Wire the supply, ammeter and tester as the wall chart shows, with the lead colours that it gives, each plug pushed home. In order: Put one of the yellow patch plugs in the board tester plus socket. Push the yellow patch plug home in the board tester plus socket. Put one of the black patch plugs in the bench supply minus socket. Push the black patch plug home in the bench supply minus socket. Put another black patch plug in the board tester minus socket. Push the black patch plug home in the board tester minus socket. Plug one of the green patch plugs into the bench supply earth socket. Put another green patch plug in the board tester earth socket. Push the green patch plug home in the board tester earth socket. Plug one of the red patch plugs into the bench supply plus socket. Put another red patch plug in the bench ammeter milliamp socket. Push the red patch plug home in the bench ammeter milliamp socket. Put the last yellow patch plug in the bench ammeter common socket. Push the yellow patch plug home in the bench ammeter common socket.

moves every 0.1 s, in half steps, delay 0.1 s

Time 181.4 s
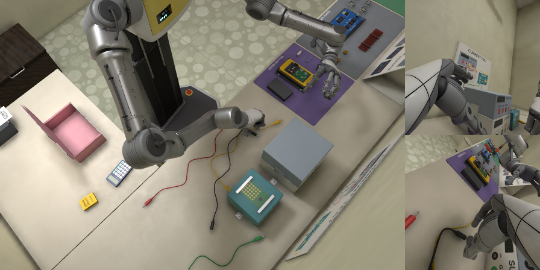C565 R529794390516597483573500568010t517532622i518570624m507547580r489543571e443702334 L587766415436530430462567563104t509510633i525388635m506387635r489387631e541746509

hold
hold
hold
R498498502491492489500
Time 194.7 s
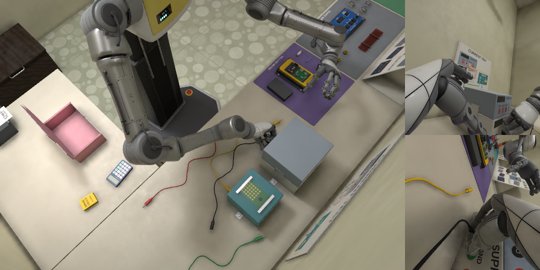C565 R545800374542581459570500571004t517537622i519566622m507549568r489546560e437721342 L587766415436530430462567564104t509510633i525388635m506387635r489387631e541746509

Rt499494500i499504501m500499506r500499506
Rt500498500i500500501m500500507r500499506
R496484504m500500506r500499505
R491464505i500500501m500500506r500499505
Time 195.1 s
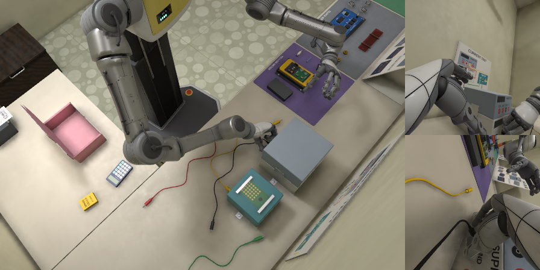C565 R545800374542581459570500571012t516531622i518571623m507547576r489545568e437721342 L587766415436530430462567564104t509510633i525388635m506387635r489387631e541746509

R483456514t500501500i500499500r500499503
R473462526t500504499i500496499m499500500r500499500e496476484
R478474524t500501500i500499500m499500500r500499500e499484490
Re502492496
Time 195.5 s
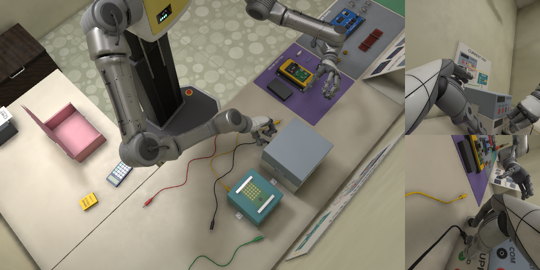C565 R542792378542581459570500571008t517533622i518569623m507547579r489543571e436716339 L587766415436530430462567564104t509510633i525388635m506387635r489387631e541746509

R496498502m500500501r500500501
hold
hold
hold
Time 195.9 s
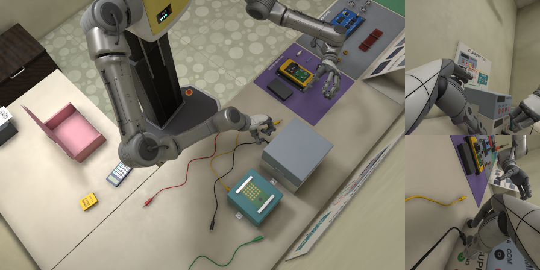C565 R541792378542581459570500571010t517532622i518570624m507547580r489543572e436715338 L587766415436530430462567564104t509510633i525388635m506387635r489387631e541746509

R462488474502514500500
R428478449504528500500
R408474433504536500500e412484478
R408474431504536502500e415480480
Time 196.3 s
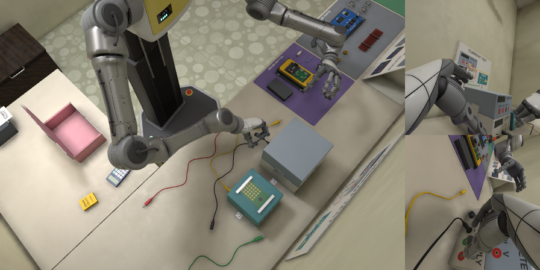C565 R532789372536582456579499562010t517532622i518570624m507547580r489543572e428714336 L587767415436530430462567563104t509510633i525388635m506387635r489387631e541746509

R412476430504536502500e417478484
R417480426504538502500e421478491
R421484420502538500500e424476493
R426490415502538500500e430476495
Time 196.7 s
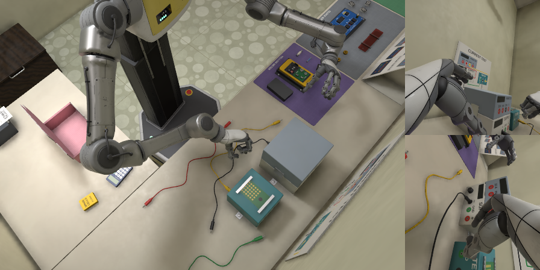C565 R513785356522584451592498539010t517532622i518570624m507547580r489543572e410710333 L587766415436530430462567564104t509510633i525388635m506387635r489387631e541746509

R430494411504536500500e436476498
R432496407504536500500e444472499
R435498405502536500500e450476501
R437498406502538498500e456476502
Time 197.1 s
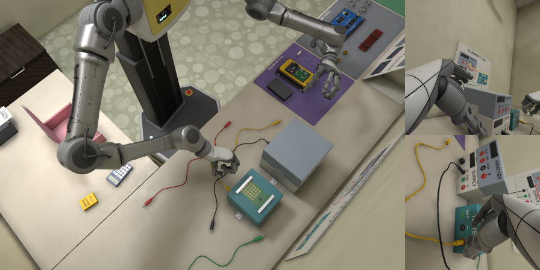C565 R498784337509586450599498514010t517532622i518570624m507547580r489543572e396704332 L587766415436530430462567564104t509510633i525388635m506387635r489387631e541746509

R435498405504538498500
R435498405504536500500
R437500406504536500500
R444506408502538500500
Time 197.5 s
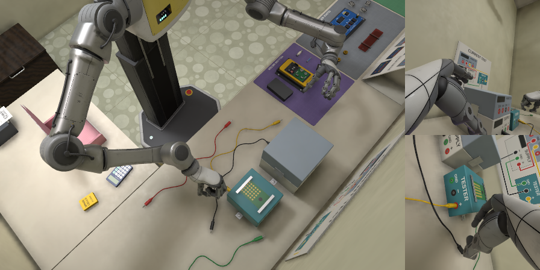C565 R485784317496588452599497488010t517532622i518570624m507547580r489543572e386698332 L587766415436530430462567564104t509510633i525388635m506387635r489387631e541746509

R469522419502536498500e508510501
R494538435502532498500
R508534459502524500500
R508520481500514500500
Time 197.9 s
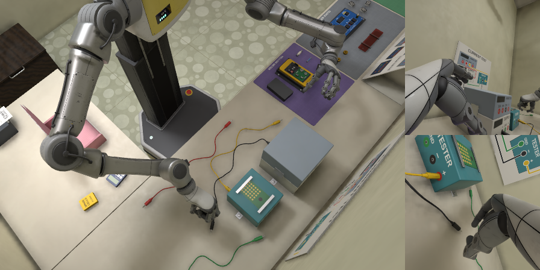C565 R479790301486589457593497464010t517532622i518570624m507547580r489543572e385699333 L587766415436530430462567564104t509510633i525388635m506387635r489387631e541746509

R505506494
hold
hold
hold
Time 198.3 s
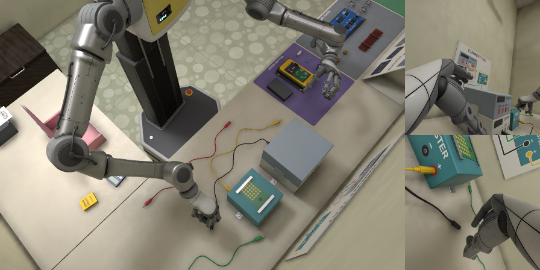C565 R479792299484589457592497460010t517532622i518570624m507547580r489543572e388702333 L587766415436530430462567564104t509510633i525388635m506387635r489387631e541746509

hold
hold
hold
R518526498500486500500
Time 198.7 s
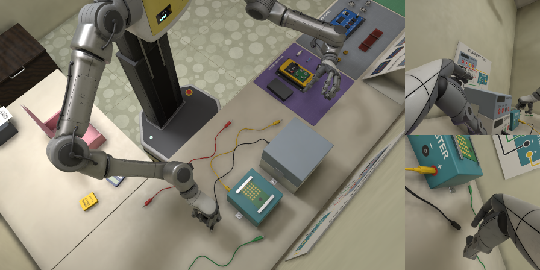C565 R480792299484589457592497460010t517532622i518570624m507547580r489543572e388702333 L587766414436530430462567564104t509510633i525388635m506387635r489387631e541746509

R535556495500472500500
R533562495500472500500
R518550498500482500500
R506538501
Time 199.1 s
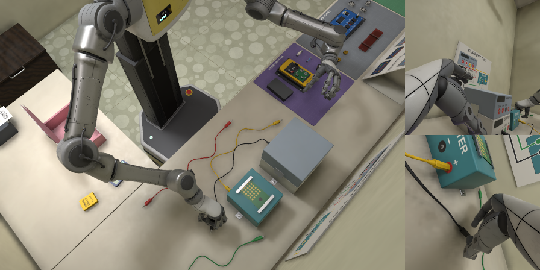C565 R485802298490589455597498475010t517532622i518570624m507547580r489543572e392708335 L587767414436530430462567564104t509510633i525388635m506387635r489387631e541746509

R500528504
R498516504
hold
hold
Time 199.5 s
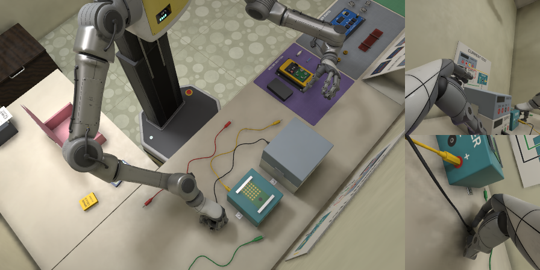C565 R486807298492589455597497476010t517532622i518570623m507547580r489543572e393713337 L587766415436530430462567564104t509510633i525388635m506387635r489387631e541746509

Rt500502501i500497501
Rt500504501i500496501
hold
Rt501505500i501495500
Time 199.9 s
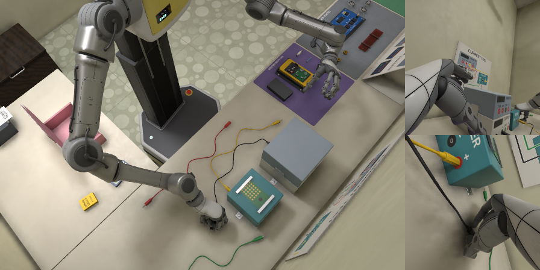C565 R486807298492589455597497476007t517534622i518569624m507547580r489543572e393713337 L587766415436530430462567564104t509510633i525388635m506387635r489387631e541746509

Rt501505500i501494500
Rt501505500
Rt501505500i501494500
Rt500501500i501494500
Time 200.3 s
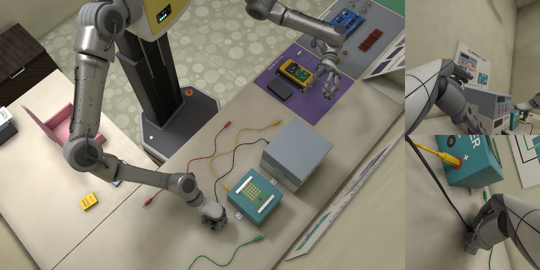C565 R486807298492589455597497476001t518539622i518566624m507547580r489543572e393713337 L587766415436530430462567564104t509510633i525388635m506387635r489387631e541746509

Rt500504498i501494497r500500499
Rt501513494i503486492m500500497r500500497
Rt502522490i504478487
Rt503524489i505478487m500500496r500500497
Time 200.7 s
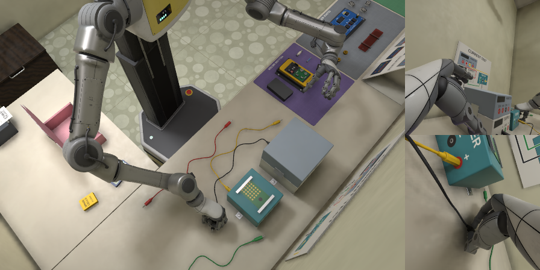C565 R486807298492589455597497476000t518540621i519564623m507547578r489543570e393714337 L587766415436530430462567564104t509510633i525388635m506387635r489387631e541746509

Rt503524489m500500497r500500497
Rt503523489m500500497r500500497
Rt503523489m500500497r500500497
Rt503524489m500500497r500501497
Rt503524489m500500497r500501497
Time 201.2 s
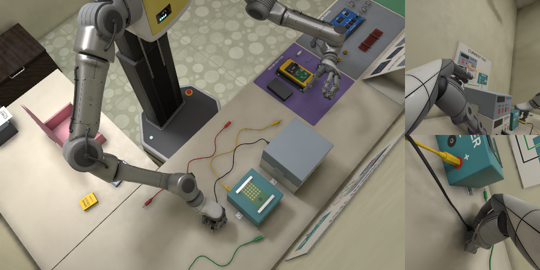C565 R486807298492589455597497476000t518541622i519564623m507547574r489543565e393713337 L587766415436530430462567564104t509510633i525388635m506387635r489387631e541746509

Rt503524489m500500497r500501497
Rt503524489m500500497
R498492504t503524489m500501498r500501498
R496470504t503524489m500501498
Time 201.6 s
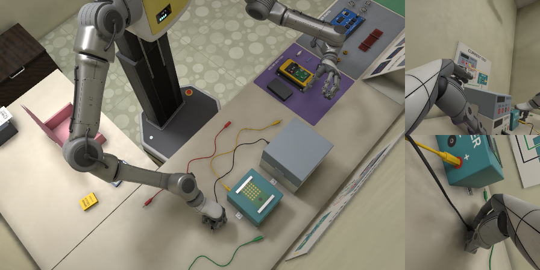C565 R486807298492589455597497476000t518541622i519564623m507547570r489544562e393713337 L587766415436530430462567564104t509510633i525388635m506387635r489387631e541746509

R487444511500488502500t502522490i504480489r500502499e484442476
R469426533501470508500t502516493i503485493m500501498r500502499
R449432555501456512500t501512495i502489495
R437456572501450514500t501514493i502486493
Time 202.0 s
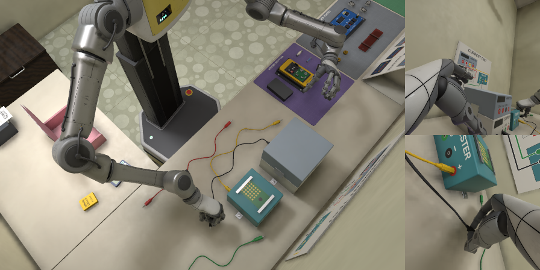C565 R483798300494589455599500486000t518541622i519564623m507548568r489547560e389702333 L587766414436530430462567564104t509510633i525388635m506387635r489387631e541746509

R450480586501446514500t502516492i503484492
R483496595499446514500t502519491i504482490m500500501
R523502599497448514500t502521490i503480489
R553506601497448514500t503523488i504477487
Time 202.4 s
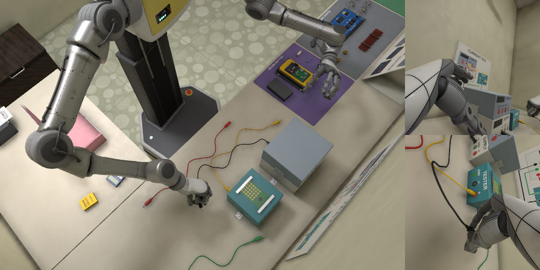C565 R475792317503588453597509522000t518541622i519564623m507549567r489547560e382690332 L587766415436530430462567564104t509510633i525388635m506387635r489387631e541746509

R569506601497450514500t503523488i505478487
R573506599495452514500t503523488e613488472
R572508585495456512500t503524488e616492479
R572514563497462510500t503524488
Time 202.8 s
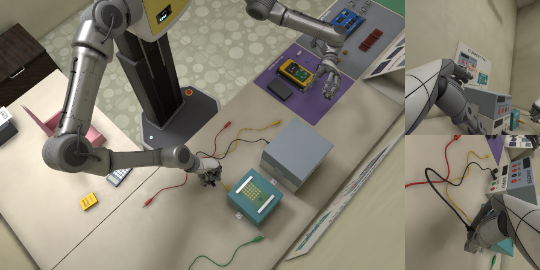C565 R488794337512587452582519554000t518541622i519564623m507549568r489547560e398689327 L587766414436530430462567564104t509510633i525388635m506387635r489387631e541746509

R561520530497474508500t503524488
R548522499500486504500t503524488
R530520483t503524488
R517512486t503524487
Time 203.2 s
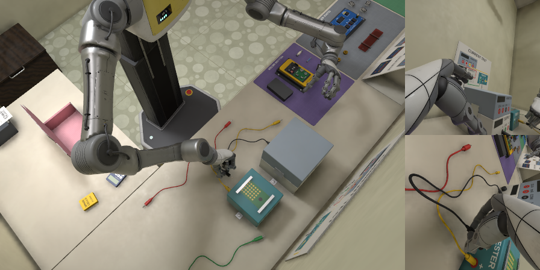C565 R501798344517586452569525569000t518541622i519564623m507549568r489547560e416690325 L587767415436530430462567564104t509510633i525388635m506387635r489387631e541747509

R507504493t502522489i504480489
R502500498t502516492i503485492m500500499
Rt501511495i502490496r500500499
Rt501511495
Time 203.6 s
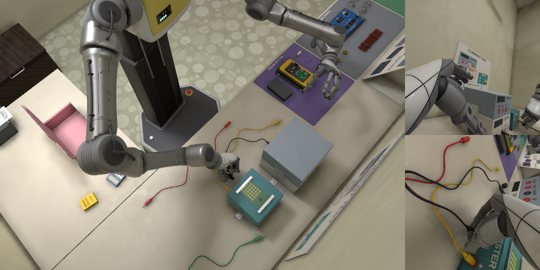C565 R504800341517587453568524569000t518541622i519564623m507549567r489547560e418691326 L587766415436530430462567564104t509510633i525388635m506387635r489387631e541747509

Rt501511495r499500500
Rt501511495m500500501r500500501
hold
R500498498500504500500
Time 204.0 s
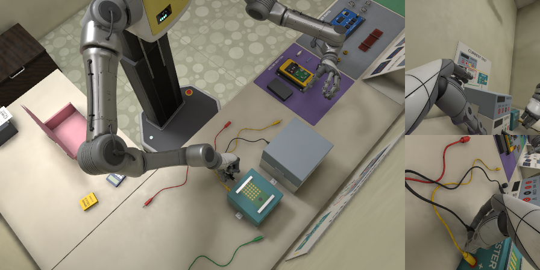C565 R504800341517587453568524569000t518541622i519564624m507549567r488547559e418691326 L587766415436530430462567564104t509510633i525388635m506387635r489387631e541747509

R505498490500510500500
R509498489500510500500
R509498491500506500500
R509498493
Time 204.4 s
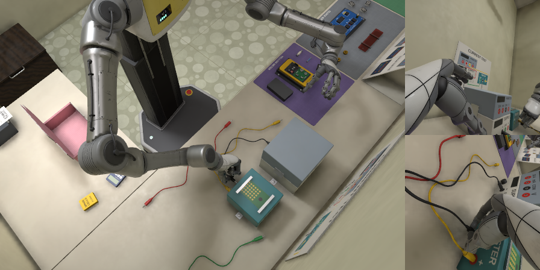C565 R505800340514587452572524566000t518541622i519564624m507549568r489547560e419691326 L587766415436530430462567564104t509510633i525388635m506387635r489387631e541747509

R507498493
R507498493
R507498493
R507496495t502512495i502489495
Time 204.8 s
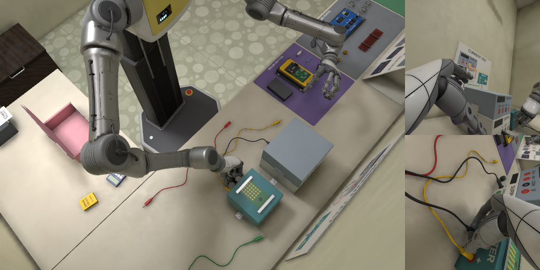C565 R506800338514587452572524565000t518541622i519564624m507549568r489547560e420691326 L587766415436530430462567564104t509510633i525388635m506387635r489387631e541747509

Rt502514494i502487494
Rt502517492i502484492
R502500498t503519491i503482490
Rt503521490i504480489
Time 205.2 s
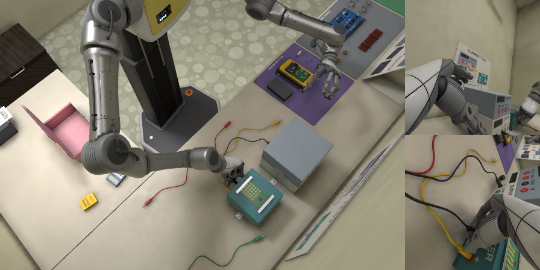C565 R507800337514587452572524565000t518541622i519564624m507549568r489547560e421691326 L587766415436530430462567564104t509510633i525388635m506387635r489387631e541746509

Rt503524488i505478487
Rt503520490i504481489
Rt501509496i502491496
Rt500499500i499500500
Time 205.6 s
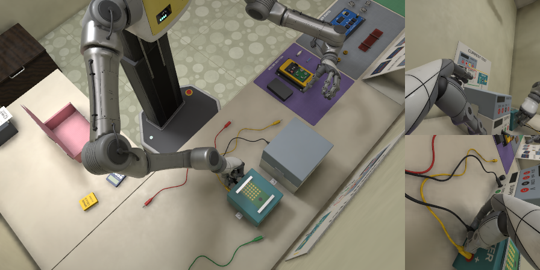C565 R507800337514587452572524565000t518541622i519564624m507549568r489547560e421691326 L587766415436530430462567564104t509510633i525388635m506387635r489387631e541747509

Ri500501500
Rt500499500
Rt500499500i500501500
Rt499498500i499502500
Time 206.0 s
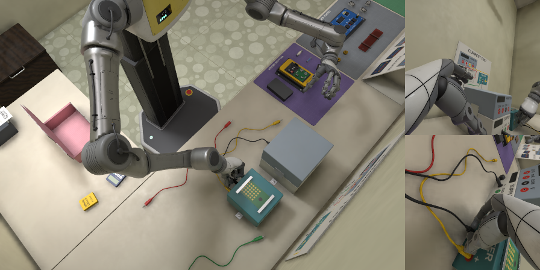C565 R507800337514587452572524565001t518539622i519565624m507549568r489547560e421691326 L587766415436530430462567564104t509510633i525388635m506387635r489387631e541746509

Rt499496500i499505500
hold
Rt500497500i500501500m500499505r500498504
Rt500498500m500498508r500497507
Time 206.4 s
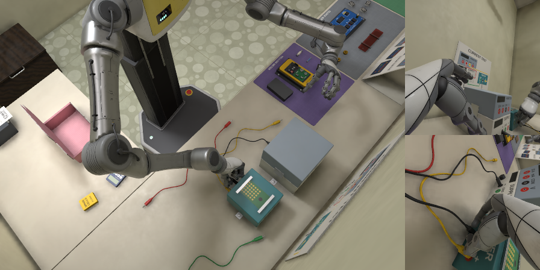C565 R507800337514587452572524565007t517536622i518570624m507549568r489547560e421691326 L587766415436530430462567564104t509510633i525388635m506387635r489387631e541747509

R498500504494496495500i500498500m500498508r500497507
R495502508487490489500t500499500m500500506r500499506
R493502507483488484500m500500502
R493502507485486485500m500500502r500500502
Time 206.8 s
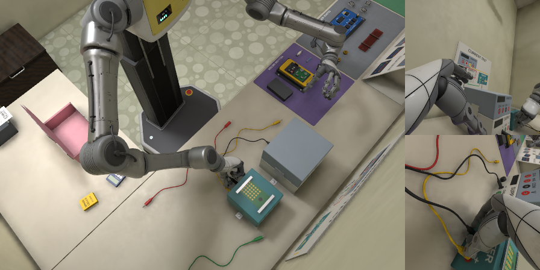C565 R507800337520583448570524567007t517534622i518568624m507547577r489544569e418694327 L587766415436530430462567564104t509510633i525388635m506387635r489387631e541747509

R493502505489490489500m500500502r500500501
Rr500500501
Rm500501502r500500501
Rt500501500i500499500
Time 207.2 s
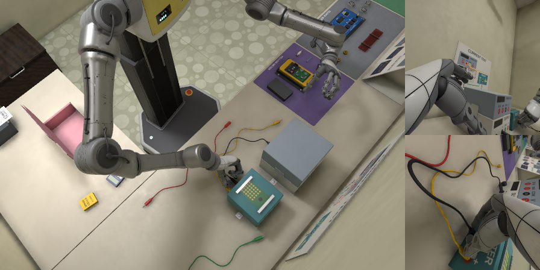C565 R507800338528578444568524569007t517534622i518568624m507547579r489544570e412699328 L587766415436530430462567564104t509510633i525388635m506387635r489387631e541747509

Rt501504500i501495500
Rt501505500
Rt501505500i501495500
Rt501505500i500495500
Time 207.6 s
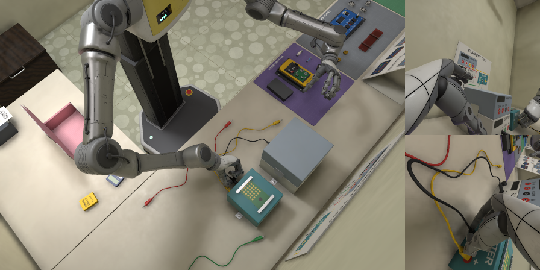C565 R507800338528578445568524569002t517537622i519564624m507547580r489544571e412700328 L587766415436530430462567564104t509510633i525388635m506387635r489387631e541747509

Rt501506497i501492496m500500499
Rt501515493i503484490m500500496r500500497
Rt502523489i505477485
Rt502523489m500500497r500500497
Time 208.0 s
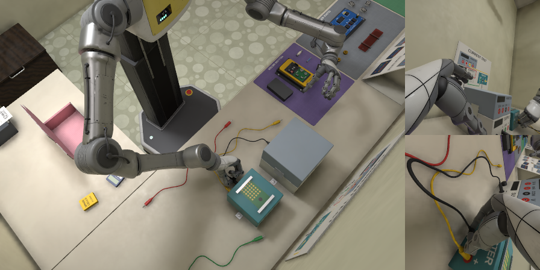C565 R507800338528578445568524569000t518539622i519562623m507547577r489544569e412700328 L587766415436530430462567564104t509510633i525388635m506387635r489387631e541747509

Rt502524489m500500497r500500497
Rt502524489m500500497r500500497
R500498504t502524489m500500497r500500497
Rt502524489m500500497r500501497
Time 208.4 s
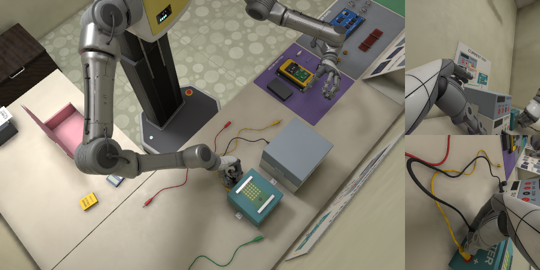C565 R507800338528578445568524569000t518539622i519562623m507547574r489544565e412700328 L587766415436530430462567564104t509510633i525388635m506387635r489387631e541747509

Rt502524489m500500497r500501497
Rt502524489m500500497r500501497
R502496504t502524489m500500497r500501498
R504496502t502524489m500501498
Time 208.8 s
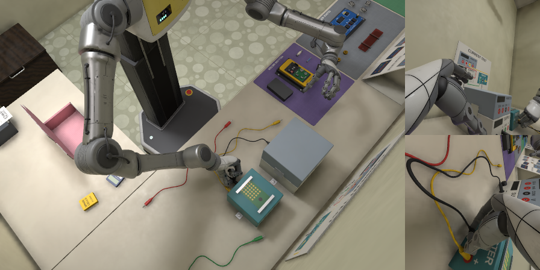C565 R507800338528578445568524569000t518539622i519562623m507548570r489545562e412700328 L587766415436530430462567564104t509510633i525388635m506387635r489387631e541747509

R508496499t502524489m500501498r500502499
R513496493t502524489r500501499
R517496488t502524489 L500498502
R519496486t502524490i504479488
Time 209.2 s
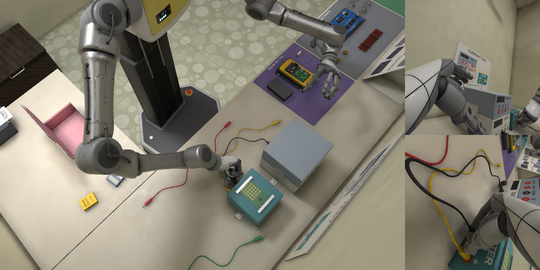C565 R508800337528579445569524569000t518539621i519561622m507549567r489547560e413700328 L587766415436530430462567564104t509510633i525388635m506387635r489387631e541746509

R517496488t502524490
Rt502524489
Rt502524489
Rt502524489
Rt502524490i503480489
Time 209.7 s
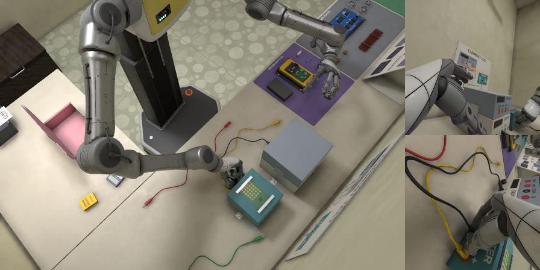C565 R509800336528579445569524569000t518538621i520561622m507549567r489547560e414700328 L587766415436530430462567564104t509510633i525388635m506387635r489387631e541746509

Rt502524490
R508496497t502524490
R502498500t502524489
R498498504t503524489
R496498504t503525489
Rt501517493i502487493
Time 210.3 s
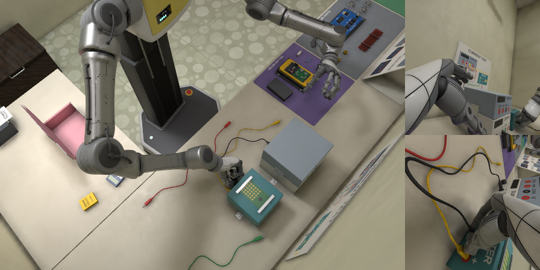C565 R509800337528578444569524569000t518538622i520561623m507549567r489547560e413700328 L587766414436530430462567564104t509510633i525388635m506387635r489387631e541746509

R498498504t500504499i500496499
Rt500499500i501500500
Ri501500500
Rt500499499i500500499
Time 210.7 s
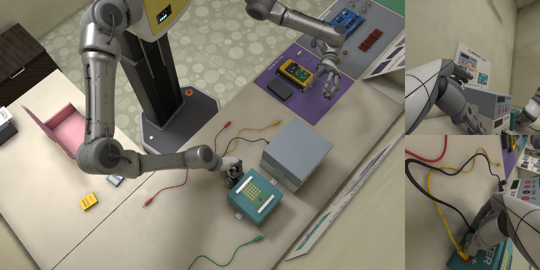C565 R508800337528578445568524569002t517537622i519563624m507549567r489547560e413700328 L587766415436530430462567564104t509510633i525388635m506387635r489387631e541747509

Ri500500499
Rt500497500i500503499
Rt499494500i499507500m500499505r500498504
Rt499495500i498507500m500499506r500499506
Rt500498501i499504501m500500507r500499507
